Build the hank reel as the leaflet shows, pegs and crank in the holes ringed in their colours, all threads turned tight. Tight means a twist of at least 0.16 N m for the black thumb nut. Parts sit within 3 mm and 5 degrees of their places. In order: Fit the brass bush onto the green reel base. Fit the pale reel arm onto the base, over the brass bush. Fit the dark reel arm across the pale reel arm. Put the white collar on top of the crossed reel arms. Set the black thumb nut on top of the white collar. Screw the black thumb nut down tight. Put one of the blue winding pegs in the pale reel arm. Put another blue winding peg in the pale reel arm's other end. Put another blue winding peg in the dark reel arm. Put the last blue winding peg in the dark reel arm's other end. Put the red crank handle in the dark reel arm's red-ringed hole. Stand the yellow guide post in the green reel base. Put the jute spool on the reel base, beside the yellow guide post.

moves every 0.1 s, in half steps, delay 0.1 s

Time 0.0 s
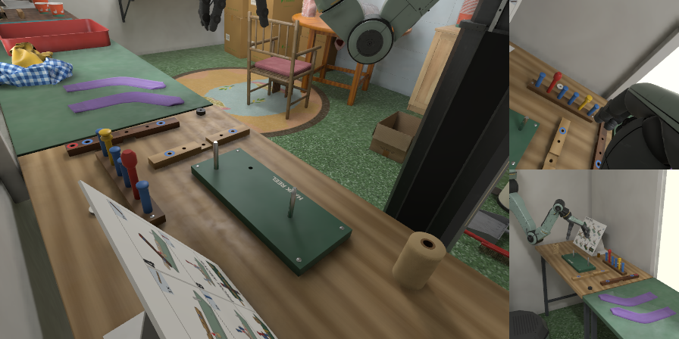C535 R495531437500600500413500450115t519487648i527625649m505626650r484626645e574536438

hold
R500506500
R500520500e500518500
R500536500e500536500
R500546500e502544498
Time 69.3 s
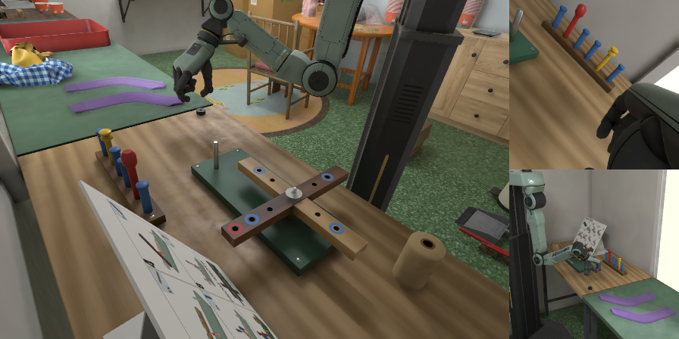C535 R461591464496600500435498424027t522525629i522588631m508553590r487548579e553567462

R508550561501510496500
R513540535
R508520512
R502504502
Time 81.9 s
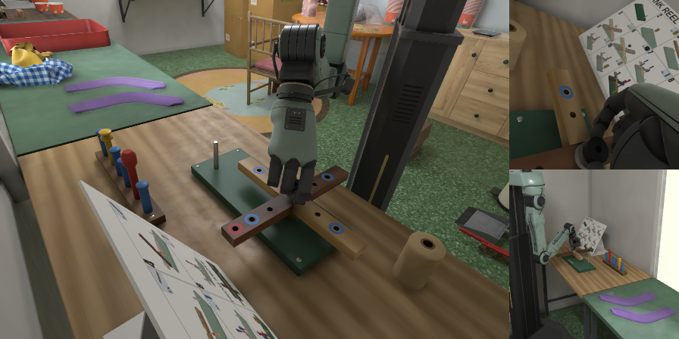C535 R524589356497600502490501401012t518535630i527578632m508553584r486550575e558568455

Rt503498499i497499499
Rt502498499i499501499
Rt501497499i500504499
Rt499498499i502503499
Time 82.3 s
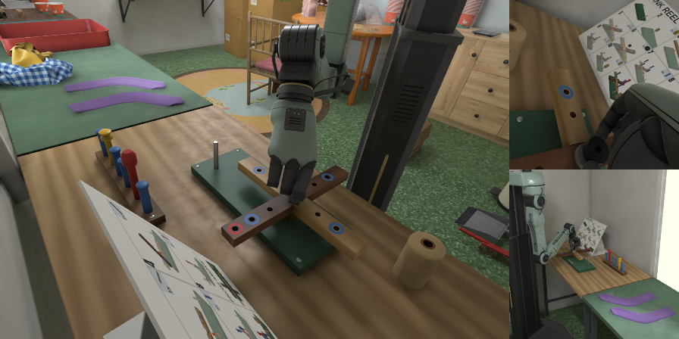C535 R524589356497600502490502401015t522533629i523580631m508553584r486550575e558568455

Rt493499500i508501500
Rt486501500i512497500
Rt485504500i514494500
Rt490505500i509493500
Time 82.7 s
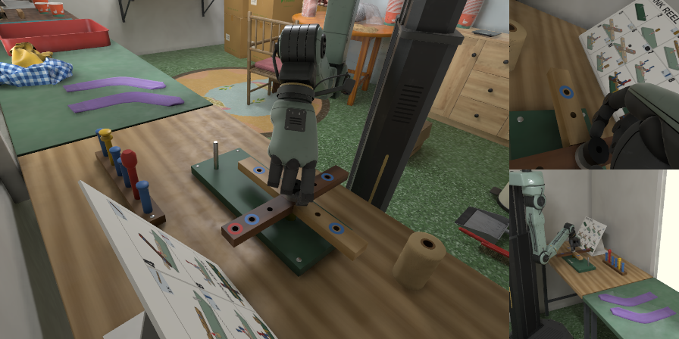C535 R524589356497600502490502401016t512532628i534581631m508553584r486550575e558568455

Rt498507500i502492499
Rt504510499i495491498
Rt507511498i494490497
Rt507507499i494492497
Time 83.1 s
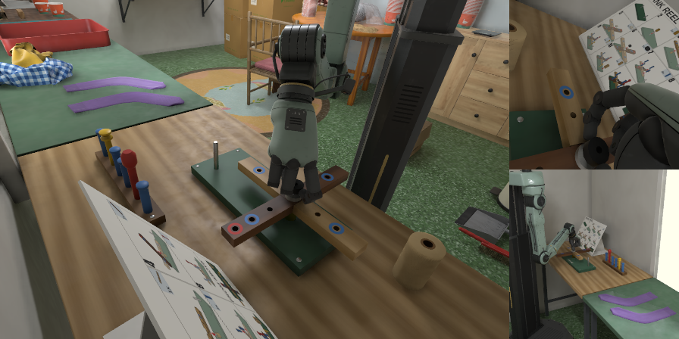C535 R524589356497600502490502401006t507539629i538573631m508553584r486550575e558568455

Rt508506498i495493497
Rt509505497i494494496
Rt509505497i493494496
Rt510506497i493494496
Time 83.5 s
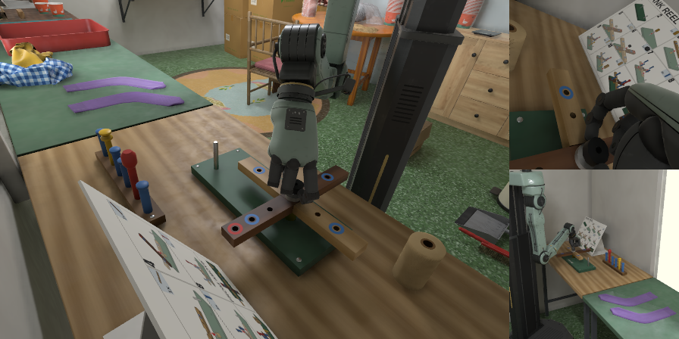C535 R524589356497600502490502401008t510537629i535575631m508553584r486550575e558568455

Rt511506497i493493496
Rt511506497i494492496
Rt510507496i495491496
Ri497490496
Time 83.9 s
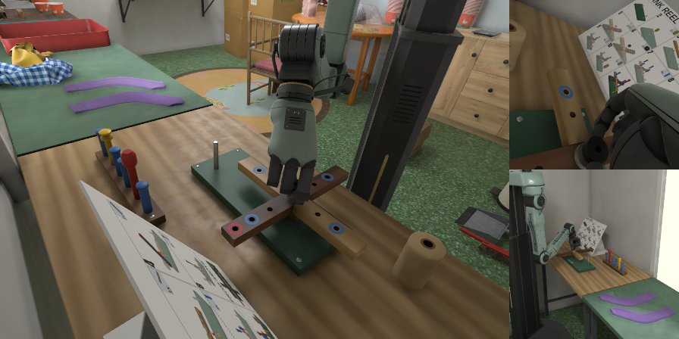C535 R524588356497600502490501401012t519535630i527579632m508553584r486550575e558568455

Rt502498499i498500499
Rt500497499i499503499
Rt500497499i501503499
Rt495499500i505502500
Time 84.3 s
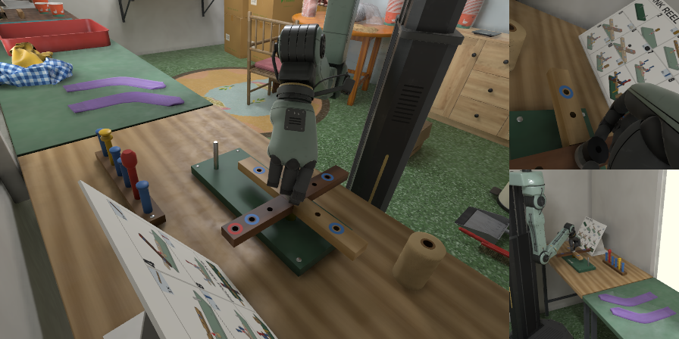C535 R524589356497600502490502401017t522532629i523581631m508553584r486550575e558568455

Rt489501500i511499500
Rt485503500i514495500
Rt487504500i511494500
Rt494506500i504493499
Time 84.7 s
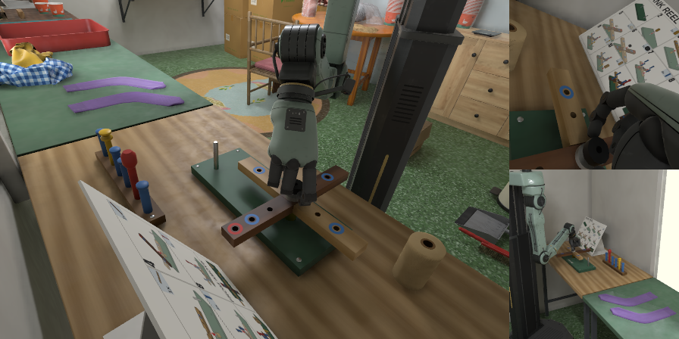C535 R524589356497600502490502401014t509533629i537579631m508553584r486550575e558568455

Rt502509499i498491498
Rt507511498i495490497
Rt508507498i495492497
Ri494493497
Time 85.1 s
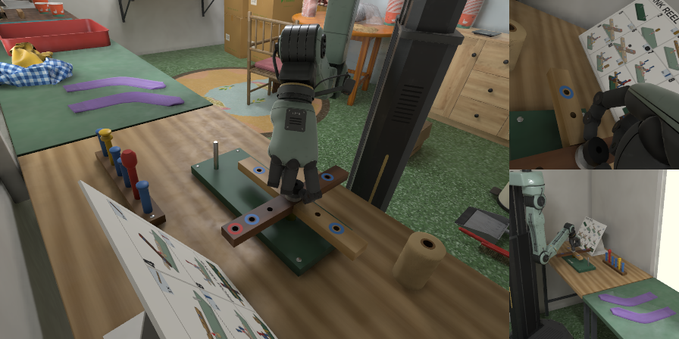C535 R524589356497600502489502401005t508540629i538573630m508553584r486550575e558568455

Rt508505498i494494497
Rt509505498i494494497
Rt510505497i494494496
Rt510506497i493494496
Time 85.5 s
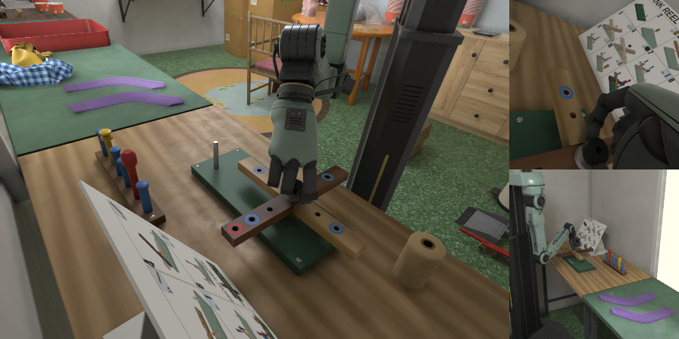C535 R524589356497600502490502401008t511537629i534575631m508553584r486550575e558568455

Rt510506497i493493496
Rt510506496i494492496
Ri496491496
Rt503498499i497499499
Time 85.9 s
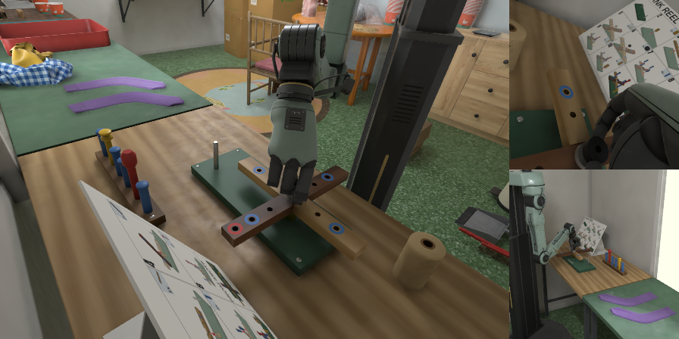C535 R524589356497600502490501401012t520535629i525579631m508553584r486550575e558568455

Rt501497499i499502499
Rt501497500i500503500
Rt498498500i503502500
R500500500t492500500i509500500
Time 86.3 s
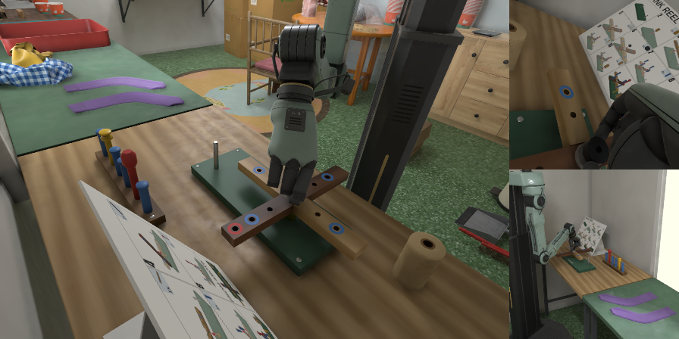C535 R524589356497600502490502401017t522531629i523581631m508553584r486550575e558568455

Rt486502500i514497500
Rt485504500i513494500
Rt491505500i507494500
Rt499508499i500492498
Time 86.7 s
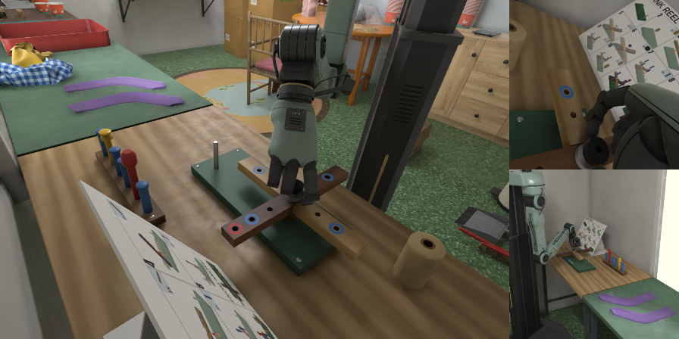C535 R524589356497600502490502401013t507534629i539578631m508553584r486550575e558568455

Rt505510498i495490497
Rt507510498i494490497
Rt508506498i495492497
Ri494493497
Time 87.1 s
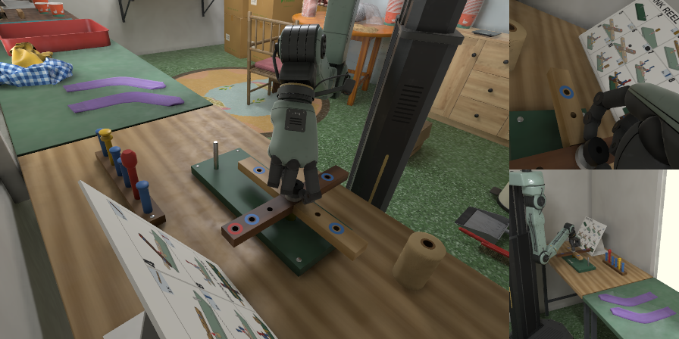C535 R524589356497600502490502401005t508539629i538573631m508553584r486550575e558568455

Rt509505497i493494496
Rt510506497i493494496
Rt510506497i493494496
Rt510506497i493493496
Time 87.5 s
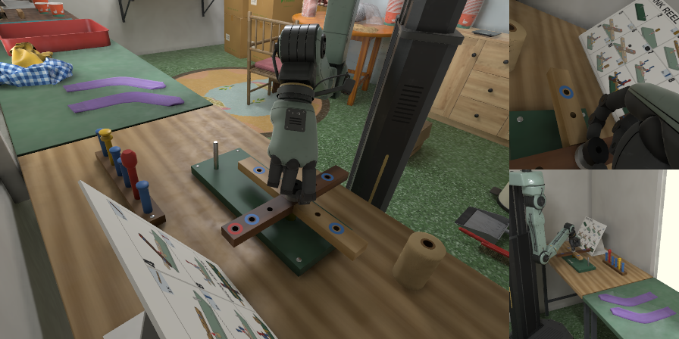C535 R524589356497600502490502401009t513537629i533576631m508553584r486550575e558568455

Rt510506497i494492496
Rt508507496i496491496
Rt506508496
Rt501498499i498501499
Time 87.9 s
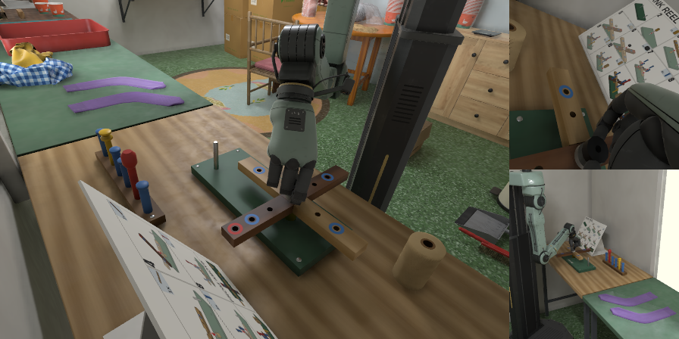C535 R524589356497600502490502401013t522534629i524579631m508553584r486550575e558568455

Rt500497499i499504499
Rt499497499i501504499
Rt494499500i506501500
Rt488501500i512498500
